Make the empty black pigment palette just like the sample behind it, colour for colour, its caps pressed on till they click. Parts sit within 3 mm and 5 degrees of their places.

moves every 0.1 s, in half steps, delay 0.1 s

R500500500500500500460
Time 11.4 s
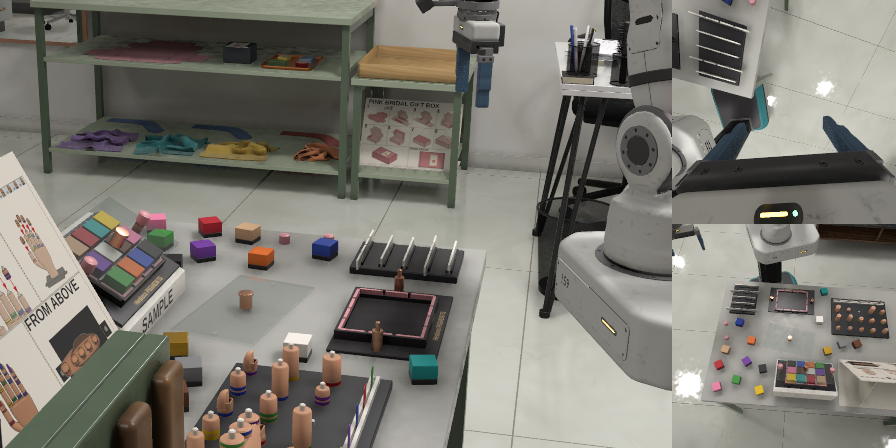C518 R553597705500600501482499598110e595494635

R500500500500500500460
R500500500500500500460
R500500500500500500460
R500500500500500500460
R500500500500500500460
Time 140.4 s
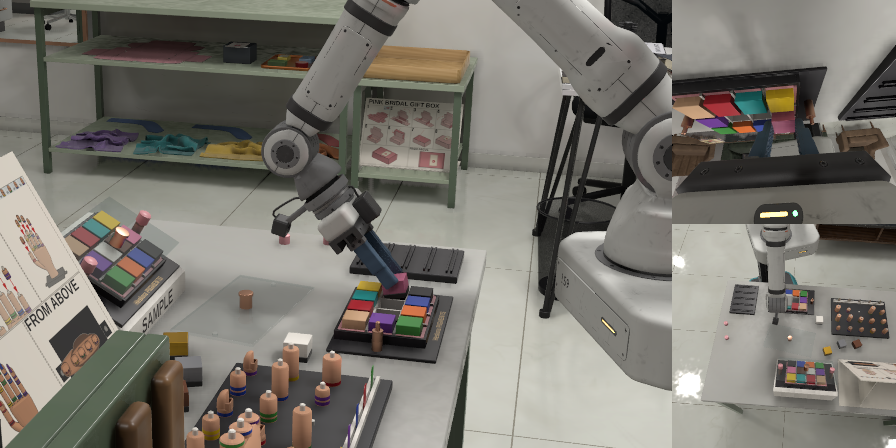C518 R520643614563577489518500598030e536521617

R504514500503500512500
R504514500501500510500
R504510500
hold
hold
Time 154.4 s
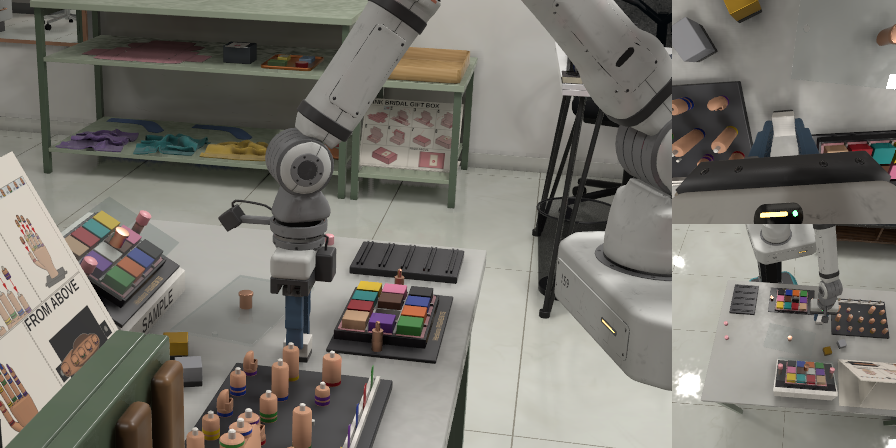C518 R488647572500600500516500599030e544516591

R522430518498502500500
R542434535496502498500
R562452551493502495500
R580480567493502493500
R589504574493502493500
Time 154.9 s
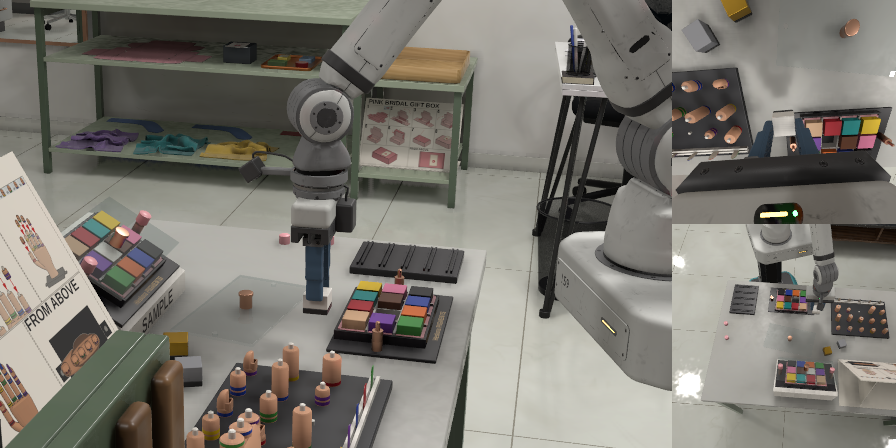C518 R496633579501600497517502599030e557506597

R587524570493502493500
R576534562493502495500
R554532544496500496500
R536522528498500496500
R516510512
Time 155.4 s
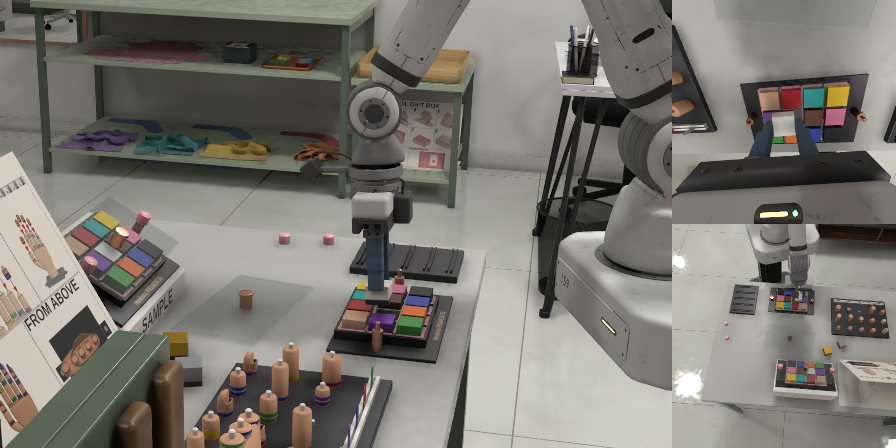C518 R515638595506599491518507598030e563501606

hold
R500500500
hold
hold
R500506500
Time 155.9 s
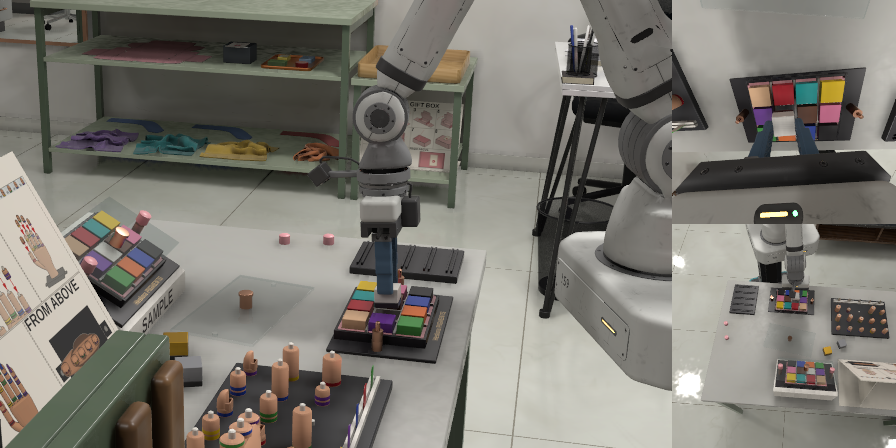C518 R517639596507599491519507598030e562501607

R500512500
R500516502
R500514502500500502500
R498510502
R498508502502500502500
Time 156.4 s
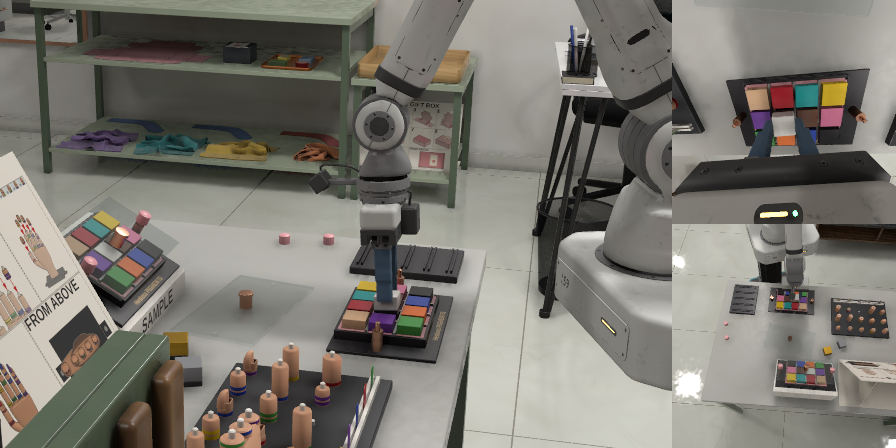C518 R517642597506599491519507598030e560503606

R500510502506500503500
R502514500513500507500
R504514498513500509500
R502510498511500509500
R500506500507500505500
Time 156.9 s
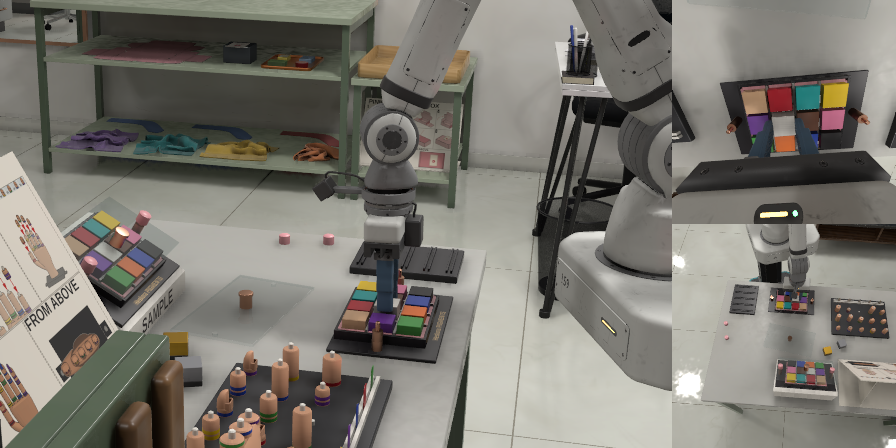C518 R517645597502600499518501598030e559503604

hold
hold
R500498500
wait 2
R500500500500500500510
R500500500500500500506
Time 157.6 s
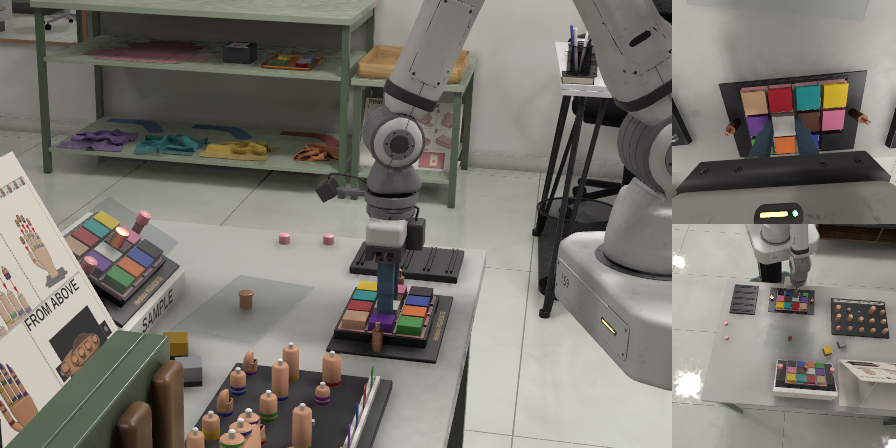C518 R517645596500600501518499598030e559503603

hold
hold
hold
hold
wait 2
R500490500
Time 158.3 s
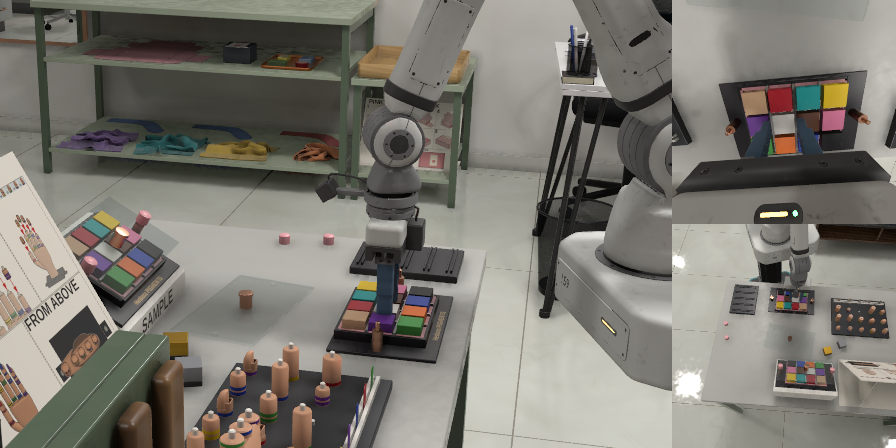C518 R517645596500600501518499598036e559503603

R500480500
R490466503
R475458507500502500500
R445460515500506500500
R422472521500508500500
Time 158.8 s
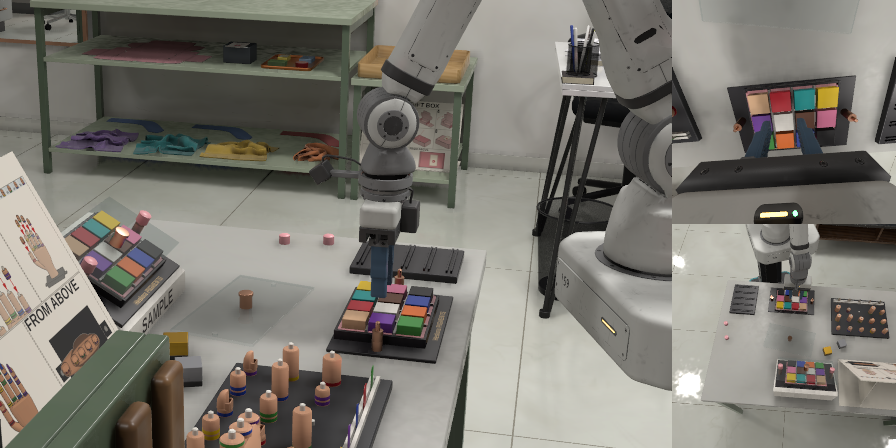C518 R515640597500600501519499598036e563501604

R399490528500510500500
R385502532500510500500
R379516532500512500500
R381524532500512500500
R391530529500510502500
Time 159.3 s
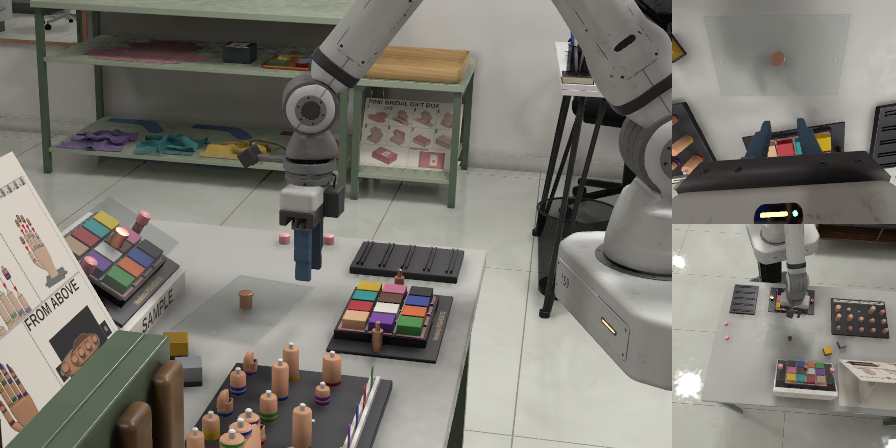C518 R488638604501600500528499596036e551508607

R404528525498508502500
R432522518500506502500
R457514511500504502500
R480506504
hold
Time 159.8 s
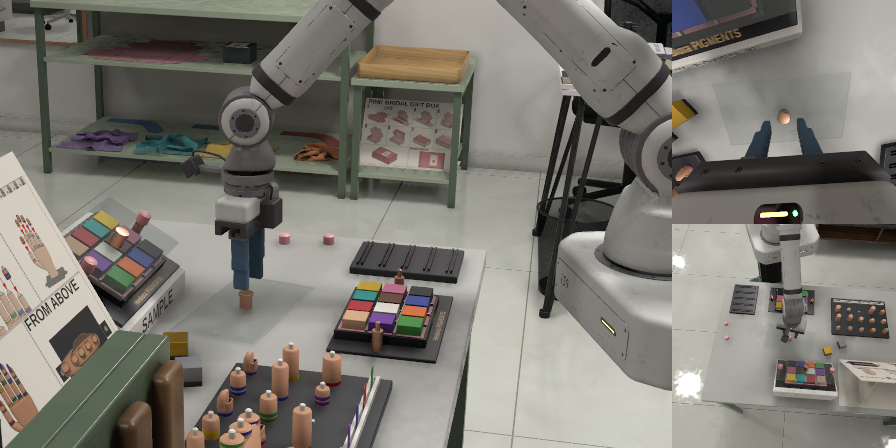C518 R469644609500600500533500594036e537520610

hold
hold
hold
hold
R500510500
R500520500
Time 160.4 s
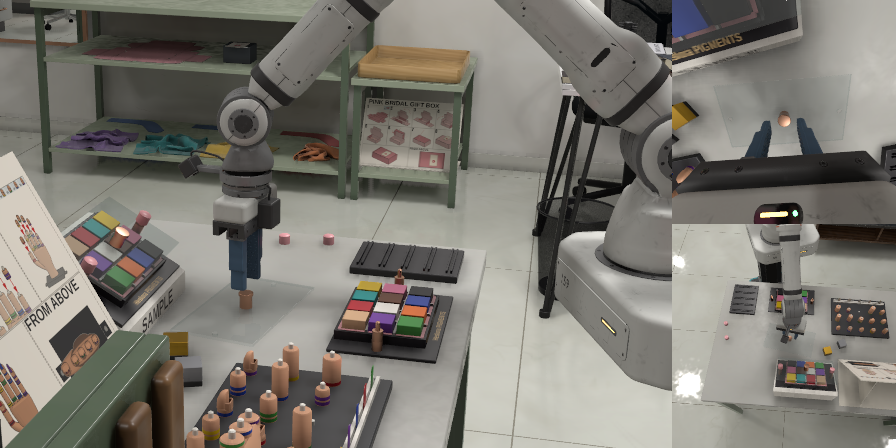C518 R469644609500600500533500594036e537521610

R500530500
R500532502500502500490
R500528502
R500518500
hold
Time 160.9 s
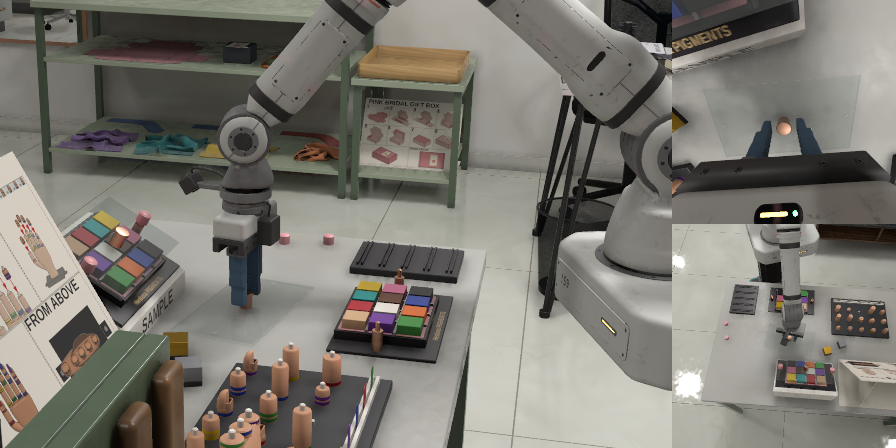C518 R469650609500600500534500594035e533524610

hold
hold
R500500500500500500474
hold
hold
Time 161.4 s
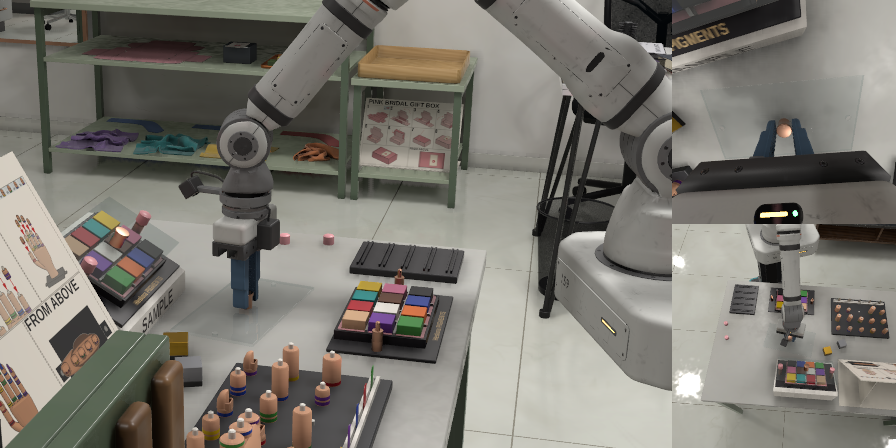C518 R469651609500600500534500594021e533525610

hold
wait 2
R500484500
R502466500
R514440498500498500500
R530426496500496500500
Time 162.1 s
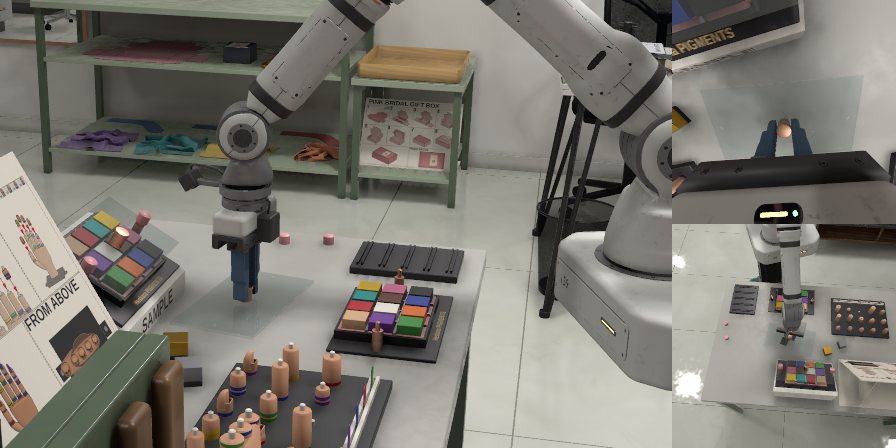C518 R469647609500600500534500594020e534523610

R555432491500494500500
R581450484500494500500
R602474480500492500500
R616488478500490500500
R624502479500488498500
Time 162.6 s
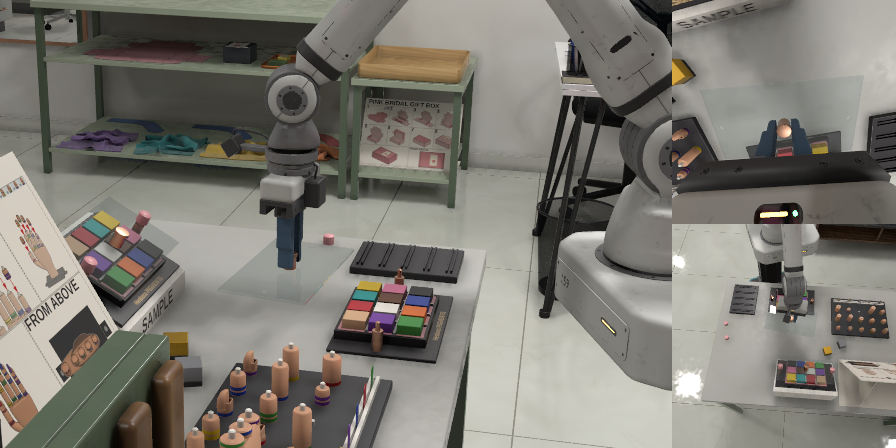C518 R487635606499600500528500596020e549509609

R622506480502488498500
R612512479502490500500
R597516483500492500500
R571516488500494498500
R543512493500496498500
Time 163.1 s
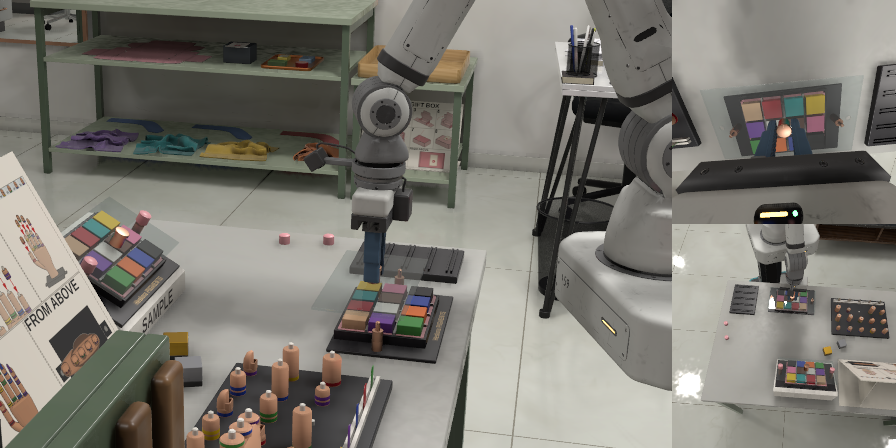C518 R514637601499600501520500598020e564500606

R520506496
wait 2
R500498500
hold
R500500500
R498504500
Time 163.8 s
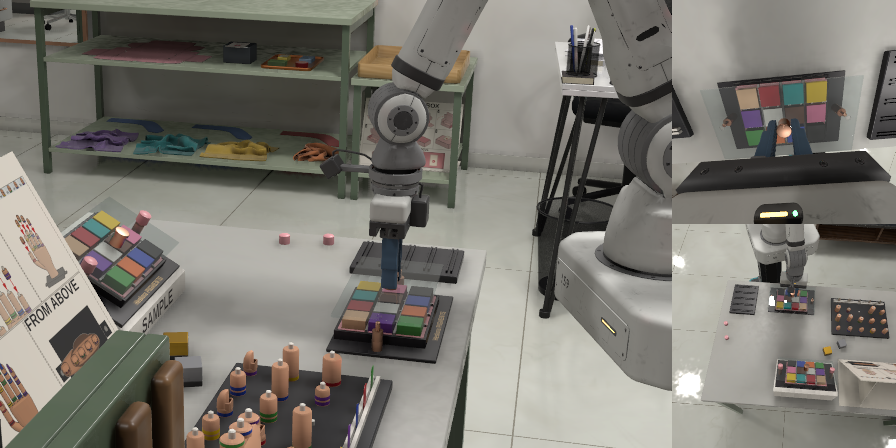C518 R518639601500600501519499598020e566500606

R498508500
R498510500
R500510500
R500512500
R500512500
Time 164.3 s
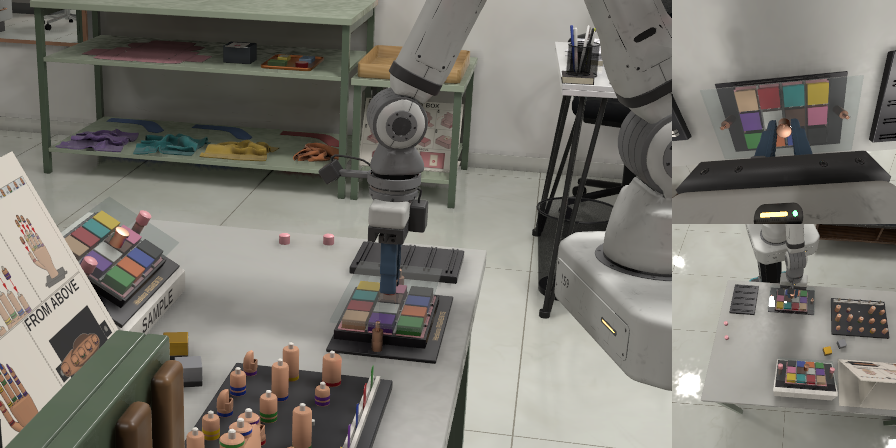C518 R518641601500600501519499598020e564501606

R500510500
hold
hold
R500500500
hold
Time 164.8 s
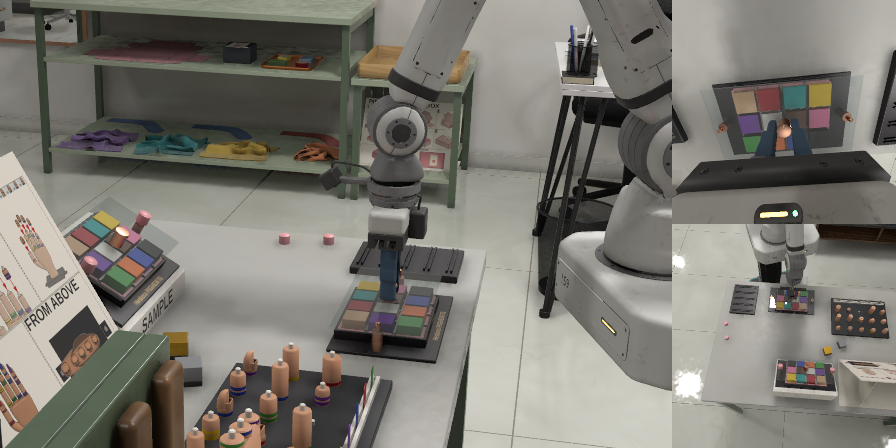C518 R518643601500600501519499598020e562502606

hold
R500500502500500500510
R500500502500500500508
hold
hold
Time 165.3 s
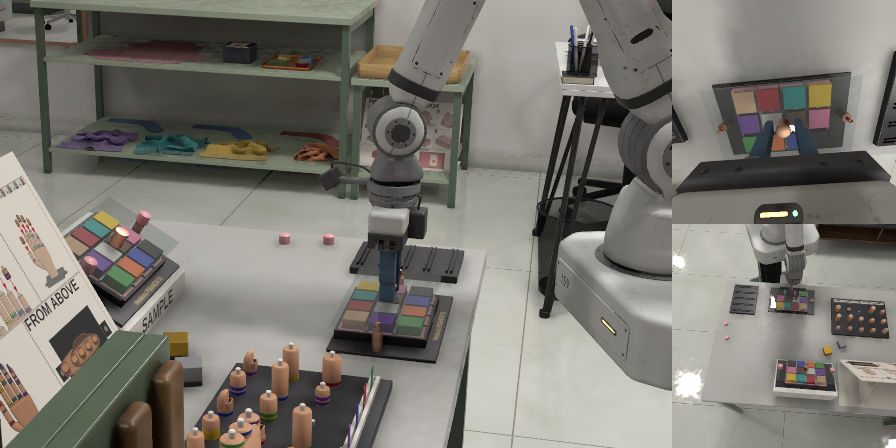C518 R518643601500600500519500598029e562502606

hold
hold
R500486500
R500472502
R497452512
R493442529500500500504
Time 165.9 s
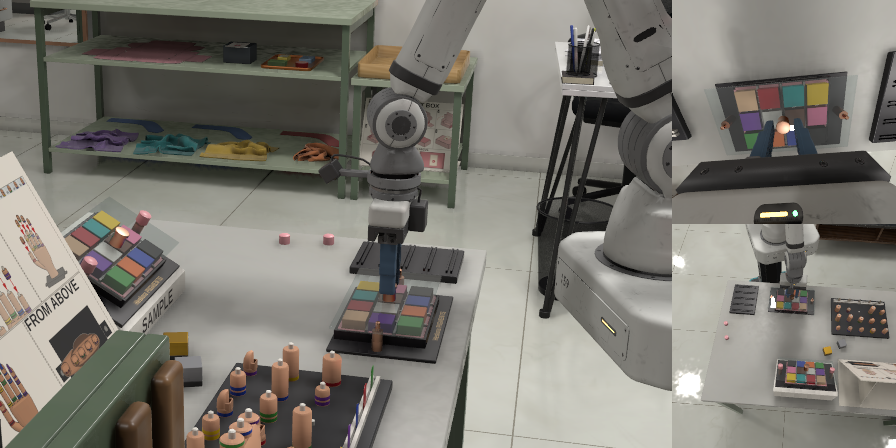C518 R518639601500600500519500598028e564500606

R485446558
R478460585
R469480610
R466494625500500500500
R465504631
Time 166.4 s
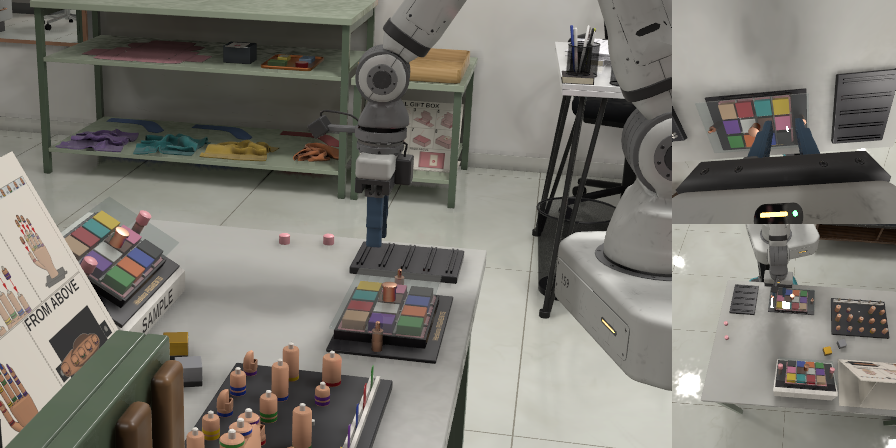C518 R513629620500600500519500598032e571497613

R463512633
R464524635
R464536635
R464546635
R465552631
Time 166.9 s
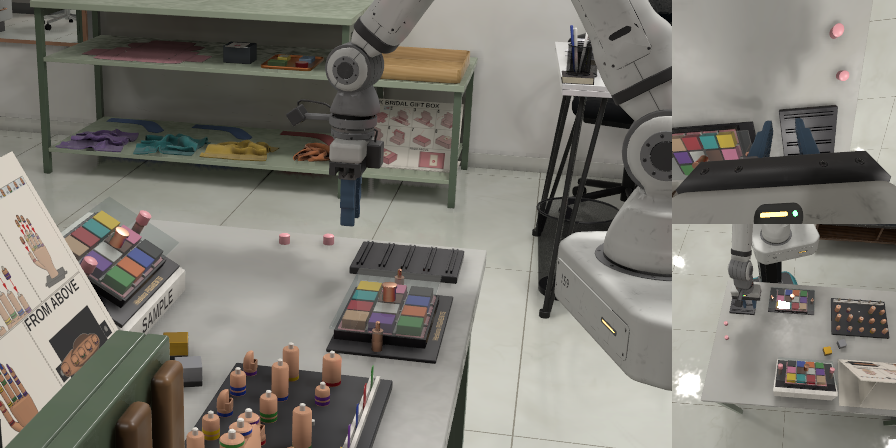C518 R503634653500600500519500598032e561504629

R468550621
R472544606
R479532577
R486522548
R494510521
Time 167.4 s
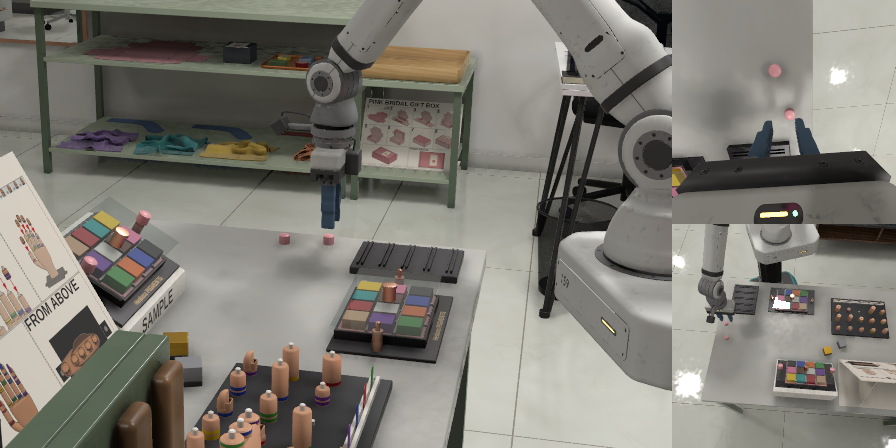C518 R496645678500600500519500598032e551516646

R499504506500500500500
hold
hold
R500500500
R500504500
R502512500
